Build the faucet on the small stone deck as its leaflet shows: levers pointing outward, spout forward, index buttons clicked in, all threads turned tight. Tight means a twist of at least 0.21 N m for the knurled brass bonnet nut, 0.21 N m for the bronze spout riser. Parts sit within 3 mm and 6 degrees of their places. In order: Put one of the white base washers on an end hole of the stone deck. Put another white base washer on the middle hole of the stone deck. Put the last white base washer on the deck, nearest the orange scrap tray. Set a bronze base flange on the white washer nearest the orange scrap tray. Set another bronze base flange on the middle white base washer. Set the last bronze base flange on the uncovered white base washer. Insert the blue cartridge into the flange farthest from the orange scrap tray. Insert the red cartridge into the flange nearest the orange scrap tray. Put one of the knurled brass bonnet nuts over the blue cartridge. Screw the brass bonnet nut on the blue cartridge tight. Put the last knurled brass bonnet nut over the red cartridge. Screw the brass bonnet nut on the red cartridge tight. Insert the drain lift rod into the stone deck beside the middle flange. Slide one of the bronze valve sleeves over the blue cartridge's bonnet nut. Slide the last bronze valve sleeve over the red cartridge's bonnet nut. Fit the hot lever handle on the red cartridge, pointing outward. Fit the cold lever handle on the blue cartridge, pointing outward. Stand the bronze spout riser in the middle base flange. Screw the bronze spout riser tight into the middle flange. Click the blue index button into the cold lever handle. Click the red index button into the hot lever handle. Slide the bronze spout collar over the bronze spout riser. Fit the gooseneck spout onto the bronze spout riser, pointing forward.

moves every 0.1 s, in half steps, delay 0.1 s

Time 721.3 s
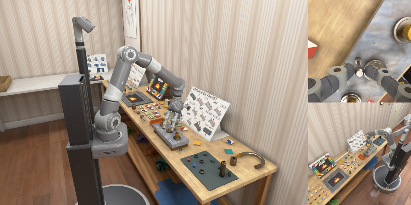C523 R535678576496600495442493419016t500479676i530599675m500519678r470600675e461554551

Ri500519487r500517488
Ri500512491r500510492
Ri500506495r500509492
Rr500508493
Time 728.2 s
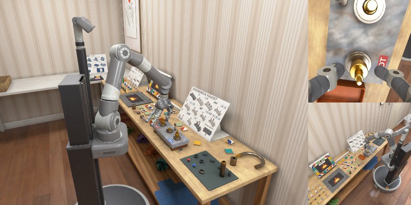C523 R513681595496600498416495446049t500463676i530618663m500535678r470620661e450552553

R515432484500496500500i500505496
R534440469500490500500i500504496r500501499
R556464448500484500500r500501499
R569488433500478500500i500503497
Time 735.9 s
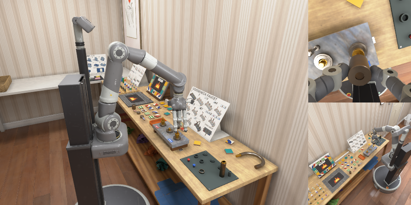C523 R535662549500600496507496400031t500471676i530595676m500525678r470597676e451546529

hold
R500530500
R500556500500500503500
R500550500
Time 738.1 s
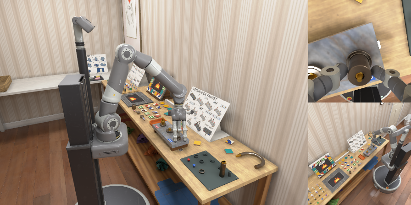C523 R535679549499600496506497400039t500467676i530595676m500530678r470597676e460549535

Rr500520487
Ri500517489r500515489
Ri500511492
Ri500508493r500505496
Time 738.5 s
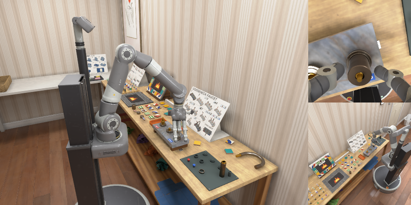C523 R535679549499600496506497400049t500462676i530619662m500535678r470617663e460549535

Ri500504497r500505496
Ri500504496r500505496
R500494500r500504496
R500468500i500502498
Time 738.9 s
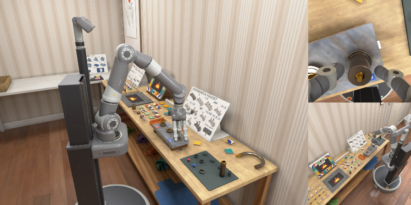C523 R535679549499600496506497400050t500462676i530623658m500535678r470622659e460549535

R497442503500498500500
R486438525500494500500
R470450551500488500500
R458472576500484500500
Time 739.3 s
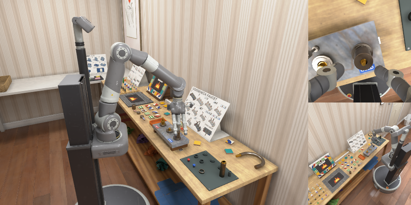C523 R533668552499600497510497401050t500462676i530625657m500535678r470624657e454547532

R450492587500482500500
R449500592500480500500
R449500594501478501500
R448498593501480501500
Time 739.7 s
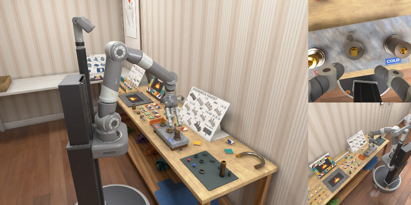C523 R522666572501600496524496403050t500462676i530625657m500535678r470624657e449545532

R448500593501480501500
R448500593501478501500
R451500593500480500500
R449500592500480500500
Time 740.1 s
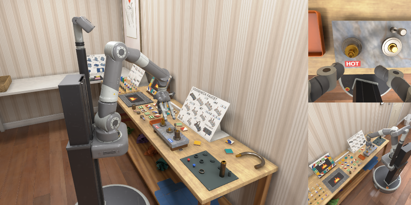C523 R511665592501600496540496408050t500462676i530625657m500535678r470624657e448546536

R448500593503480500500
R448498593503480500500
R449498592501480501500
R449500592501478501500
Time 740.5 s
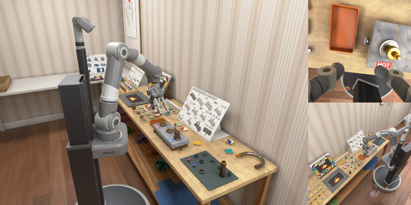C523 R499665613501600497553496415050t500462676i530625657m500535678r470624657e448548544

R449502592503478500500
R449500592503480500500
R448500593500480500500
R449502594500480500500
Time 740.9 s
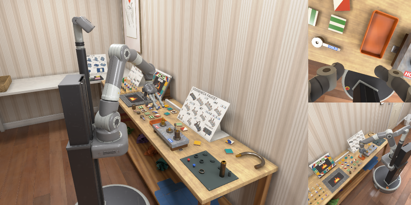C523 R488665634502600497566497425050t500462676i530625657m500535678r470624657e449552554

R448504593503480500500
R449508592503480500500
R450514590501480501500
R450522590500480500500
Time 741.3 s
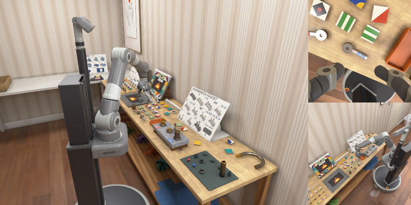C523 R476667655502600497577497436050t500462676i530625657m500535678r470624657e449558567

R450526590501480499500
R450530587503480500500
R452536586503482500500
R453538587503482500500
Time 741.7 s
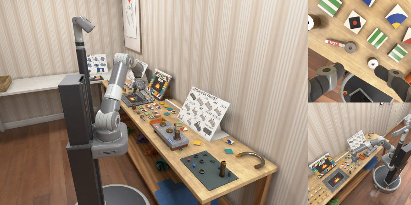C523 R465673675503600497586496449050t500462676i530625657m500535678r470624657e448569582

R452538589503480500500
R453538587501480499500
R454536583501482499500
R461530570503486500500
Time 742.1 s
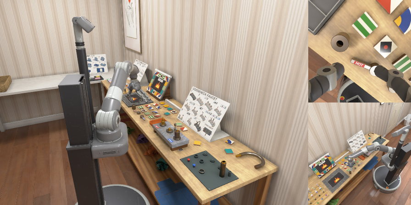C523 R454681694504600498593496462050t500462676i530625657m500535678r470624657e445587598

R471522552503488500500
R487512529
hold
R503498500501500501500
